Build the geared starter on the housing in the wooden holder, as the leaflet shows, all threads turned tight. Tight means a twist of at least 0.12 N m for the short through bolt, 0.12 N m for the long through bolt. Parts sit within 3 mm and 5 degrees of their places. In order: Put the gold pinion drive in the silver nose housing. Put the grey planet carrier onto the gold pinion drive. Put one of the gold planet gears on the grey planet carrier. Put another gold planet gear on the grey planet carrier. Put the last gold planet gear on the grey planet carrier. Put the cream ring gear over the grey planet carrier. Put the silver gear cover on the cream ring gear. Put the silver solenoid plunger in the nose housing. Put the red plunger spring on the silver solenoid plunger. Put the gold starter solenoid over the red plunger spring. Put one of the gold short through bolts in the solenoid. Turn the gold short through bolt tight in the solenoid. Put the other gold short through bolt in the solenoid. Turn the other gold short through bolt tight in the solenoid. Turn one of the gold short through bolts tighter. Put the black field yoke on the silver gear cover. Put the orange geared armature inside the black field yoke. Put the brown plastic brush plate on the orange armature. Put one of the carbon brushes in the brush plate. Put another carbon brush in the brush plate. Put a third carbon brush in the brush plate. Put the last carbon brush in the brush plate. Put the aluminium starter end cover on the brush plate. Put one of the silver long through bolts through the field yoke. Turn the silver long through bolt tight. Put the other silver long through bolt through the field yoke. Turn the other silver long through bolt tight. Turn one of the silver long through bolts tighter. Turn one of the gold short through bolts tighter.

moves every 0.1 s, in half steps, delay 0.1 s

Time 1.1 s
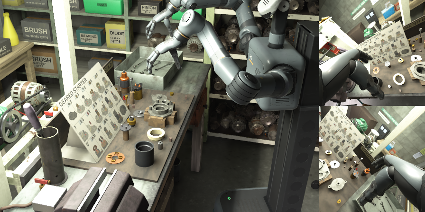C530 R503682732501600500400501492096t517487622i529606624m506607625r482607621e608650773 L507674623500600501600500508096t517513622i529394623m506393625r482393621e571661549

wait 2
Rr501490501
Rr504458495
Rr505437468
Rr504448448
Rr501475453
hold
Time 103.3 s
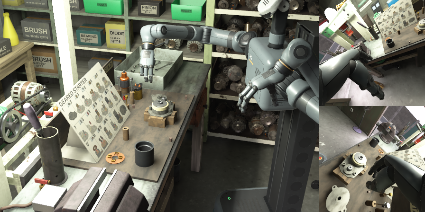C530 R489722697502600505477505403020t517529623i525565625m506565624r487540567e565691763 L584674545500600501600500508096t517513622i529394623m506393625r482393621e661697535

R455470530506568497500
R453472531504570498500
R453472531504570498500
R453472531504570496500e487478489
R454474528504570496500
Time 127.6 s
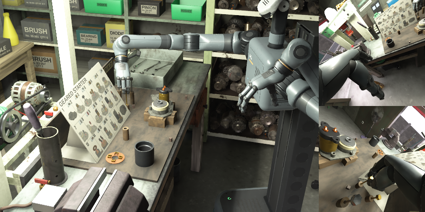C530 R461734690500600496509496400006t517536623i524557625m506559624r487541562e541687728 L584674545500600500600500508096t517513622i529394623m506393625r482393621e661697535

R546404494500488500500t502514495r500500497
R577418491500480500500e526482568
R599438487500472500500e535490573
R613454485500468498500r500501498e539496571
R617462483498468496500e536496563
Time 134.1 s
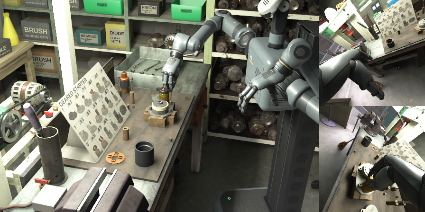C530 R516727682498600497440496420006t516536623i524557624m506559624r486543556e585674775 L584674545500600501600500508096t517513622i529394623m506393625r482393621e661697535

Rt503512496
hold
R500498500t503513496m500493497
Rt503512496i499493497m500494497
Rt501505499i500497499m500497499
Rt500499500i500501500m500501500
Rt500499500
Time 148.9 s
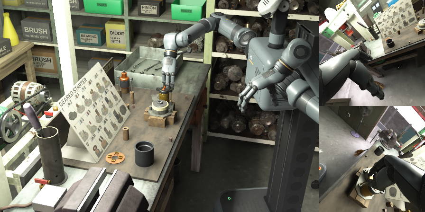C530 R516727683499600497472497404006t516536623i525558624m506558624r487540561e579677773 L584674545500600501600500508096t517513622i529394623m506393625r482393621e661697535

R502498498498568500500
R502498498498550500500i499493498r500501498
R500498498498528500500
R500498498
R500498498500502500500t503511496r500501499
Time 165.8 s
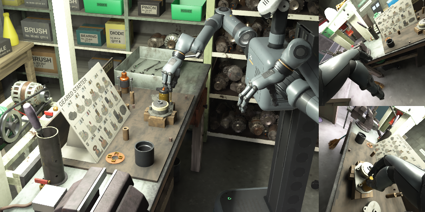C530 R516727682497600497432496427010t517533623i525561625m506558625r487540558e586671775 L584674545500600500600500508096t517513622i529394623m506393625r482393621e661697535

Rt500497500i500503500m500507500r500500504
Rr500500506
Rt500499500m500502500
Rr500500504
Rm500499500
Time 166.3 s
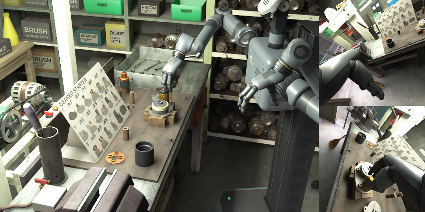C530 R516727682497600497432496427019t517530623i525565625m506566625r487540564e586671775 L584674545500600500600500508096t517513622i529394623m506393625r482393621e661697535

R500500500500498500500r500500502
R500500500500488500500
R498500500500476500500
R498500502500454500500
R498500504500434500500
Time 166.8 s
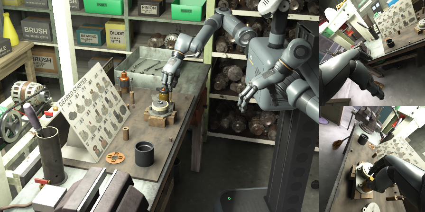C530 R516727682498600497438496421019t517529623i525565625m506565625r487540567e586671775 L584674545500600500600500508096t517513622i529394623m506393625r482393621e661697535

R496498502500420500500
R498498500500414500500
R498500498500412498500
R498500500500412498500
R498500500500410500500e427536453
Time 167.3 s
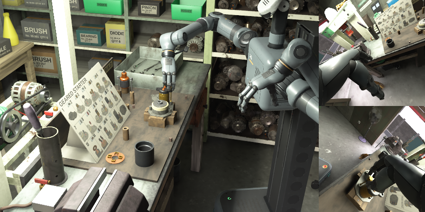C530 R516727683500600496504496400019t517529624i525565625m506565625r487540567e575677771 L584674545500600500600500508096t517513622i529394623m506393625r482393621e661697535

R498500502502410500500
R498502502502424500500
R498502500502444500500
R498502500502468500500
R500500502502488500500
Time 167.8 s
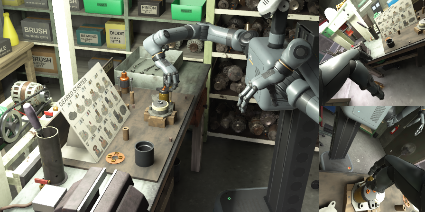C530 R515727683503600496569495428019t517529624i525565625m506565625r487540567e559685758 L584674545500600500600500508096t517513622i529394623m506393625r482393621e661697535

R500500502
hold
hold
R500500500t500501500i500498500m500498500
Rt500505500i499494500m500494500
hold
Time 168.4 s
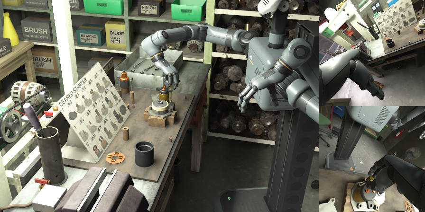C530 R515727683504600497573496432019t517529624i525564625m506564625r487540567e558685757 L584674545500600501600500508096t517513622i529394623m506393625r482393621e661697535

R500500502500502500500t500505500i499494500m500494500
R500500502500512500500t500504500i500498499m500499499
R500500500500526500500t500504500i500499499e518486520
R502500500500552500500t500502499i500496499m500496498
R502500500500576500500t501507498i499493499m500493498r500500498
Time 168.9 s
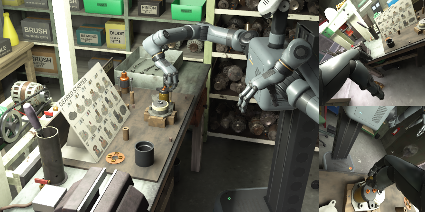C530 R515727683503600497566496425009t517535624i525560625m506560625r487540567e560684759 L584674545500600501600500508096t517513622i529394623m506393625r482393621e661697535

R504500500500586500500t501508497i499492498r500500497
R502498500500586502500t501509497
R502500500498588502500t502510497m500495498r500500497
R502500500498588500500t502512496m500494498r500500497
R502500500500586500500i499493498
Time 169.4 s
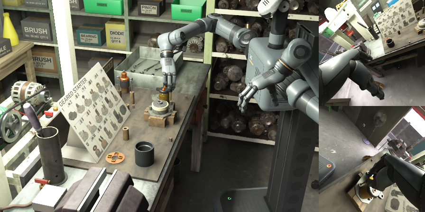C530 R516727683500600497496497400006t516535623i524557625m506558625r487540564e576676771 L584674545500600501600500508096t517513622i529394623m506393625r482393621e661697535

R502500500500584500500t502513496m500494497r500500497
R502498500498568502500i499492497
R502498498498550502500r500500497
R500498500500528500500
R500498500
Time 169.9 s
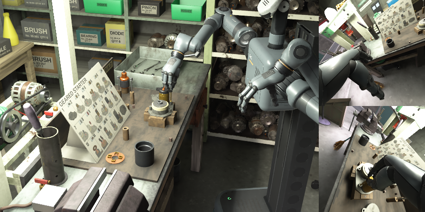C530 R516727682498600497435496424005t516536623i524557625m506558625r487540559e586671775 L584674545500600501600500508096t517513622i529394623m506393625r482393621e661697535

Rt504512496r500501499
hold
hold
Rt503513496m500494498r500501499
hold
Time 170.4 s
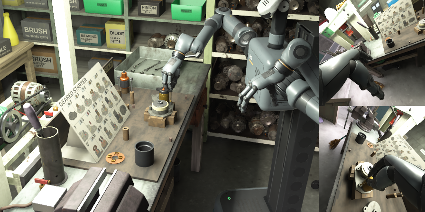C530 R516727682498600497432496427006t516536623i524557625m506557624r487541558e586671775 L584674545500600500600500508096t517513622i529394623m506393625r482393621e661697535

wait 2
Rt501507498i500496499m500497499
Rt500501500i500499500m500499500
Rt500499500i500501500m500501500
Rt500499500i500501500m500502500
Rt500498499i500502499m500502499
Rt500498500i500503500m500503500
Rt501495500i501507500m500506500r500499503
Rm500506500r500499505
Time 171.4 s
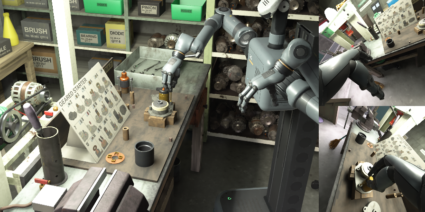C530 R516727682498600497432496427012t516532623i525561625m506561625r487542557e586671775 L584674545500600500600500508096t517513622i529394623m506393625r482393621e661697535

Ri500503499m500503499r500499505
Rt500499500r500499506
Ri500499500m500499500r500499505
hold
R500500502500496500500r500500502
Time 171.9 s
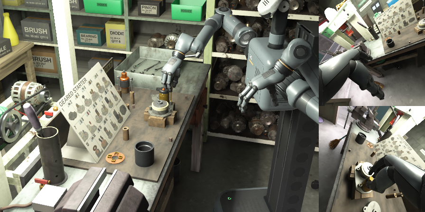C530 R516727682498600497432496427020t517529623i525565624m506565625r487540565e586671775 L584674545500600500600500508096t517513622i529394623m506393625r482393621e661697535

R500500502500484500500e500488498
R500500502500466500500
R498500502500444500500
R498500500500426500500
R498498500500416500500
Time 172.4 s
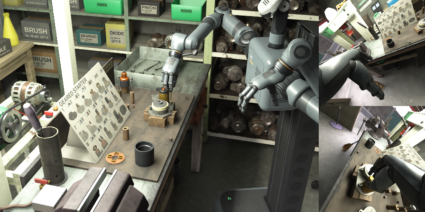C530 R516727683499600497458497409020t517529623i525565625m506565625r487540566e585669774 L584674545500600500600500508096t517513622i529394623m506393625r482393621e661697535

R498498500500412500500
R498498500500410500500
R498500500500410500500
R496500500500410500500
R496500500502418500500
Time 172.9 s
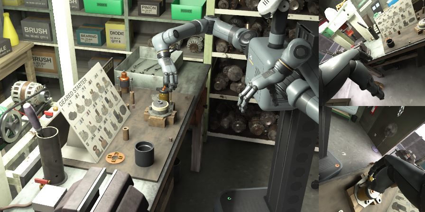C530 R516727683501600496537495407020t517529623i525565625m506565625r487540566e569679767 L584674545500600500600500508096t517513622i529394623m506393625r482393621e661697535

R498500500502434500500e447514451
R498500502502454500500
R500500502502478500500
R500502502
hold
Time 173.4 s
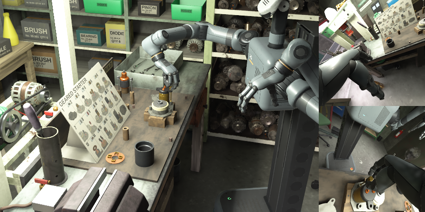C530 R515727683503600497573495432020t517529623i525565625m506565625r487540566e558683757 L584674545500600500600500508096t517513622i529394623m506393625r482393621e661697535

hold
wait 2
Rt500501500i500498500m500498500
Rt500505500i499495500m500495500
Ri499494500m500495500
Rt500504500i499494500m500494500
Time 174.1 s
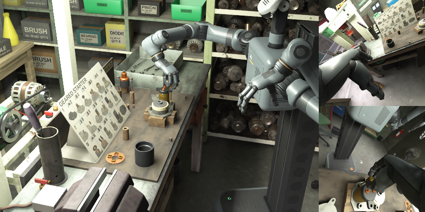C530 R515727683503600497573496432013t517532624i525561625m506561625r487540566e558683757 L584674545500600500600500508096t517513622i529394623m506393625r482393621e661697535

R500500500500512500500t500504500i500499500m500499500
R500500500500526500500t500504500
R502500502500552500500t500502500i500496499m500497499
R502500500500576500500t501506498i499493498m500494498r500500499
R504500500500586500500t501510496i499491497m500492496r500500497e567466552
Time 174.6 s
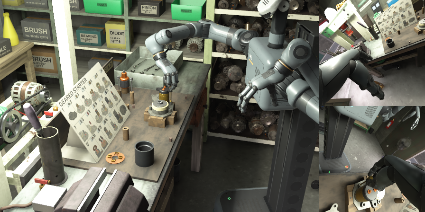C530 R515727683502600497551496414009t517535624i525559625m506560625r487540566e562682761 L584674545500600501600500508096t517513622i529394623m506393625r482393621e661697535

R504498500498588500500t501511495i499492497m500492496
R502498500498588500500t502511496r500500497
R502498500500588500500m500493497r500500497
R502498502500586502500r500500497
R502498500500582502500r500500497
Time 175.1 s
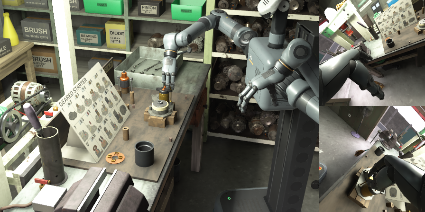C530 R516727683500600497473497404006t517536623i524557624m506558624r487540562e579673773 L584674545500600501600500508096t517513622i529394623m506393625r482393621e661697535

R502498500498568500500
R502498500498552500500r500501497
R500496500498532502500
hold
Rr500501499
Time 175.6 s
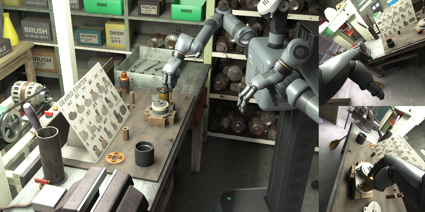C530 R516727682498600496432496427006t517536623i524557624m506558625r487541558e586670775 L584674545500600500600500508096t517513622i529394623m506393625r482393621e661697535

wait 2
Rr500501499
Rt501506498i500496499m500496498
Rt500501500i500499500m500499500r500499500
Rt500499500i500501500m500501500r500499501
Rt500499500i500502500m500502500
Rt500498500i500502500
Rt500498500i500502500m500502500
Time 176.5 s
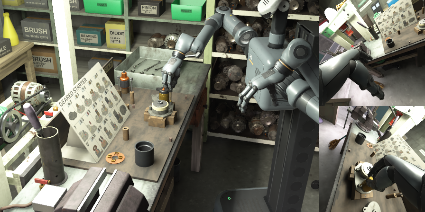C530 R516727682497600496432495427010t517534623i525559625m506560625r487542557e586670775 L584674545500600500600500508096t517513622i529394623m506393625r482393621e661697535

Rt500497500i500503500m500503500
Rt500499500
R502502500t500499500i500503500m500503500r500500501
Rt500499500r500499505
Ri500502500r500499505
Rt500498501r500499506
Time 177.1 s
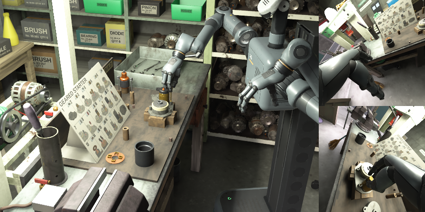C530 R516727682497600497432495427017t517531623i525563625m506564625r487541559e586670775 L584674545500600500600500508096t517513622i529394623m506393625r482393621e661697535

Rr500500505
hold
R500500500500496500500r500500502
R500500500500486500500
R498500502502468500500
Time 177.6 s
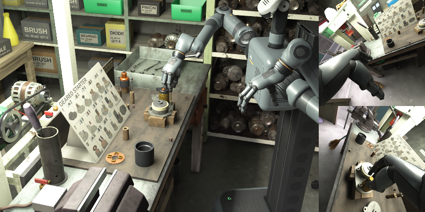C530 R516727682497600496433496426019t516529624i525564625m506565625r487540566e586670775 L584674545500600500600500508096t517513622i529394623m506393625r482393621e661697535

R498500504502444500500
R498500502500428498500
R498498500500418500500
R498498498500412500500e441528475
R498500500500412500500
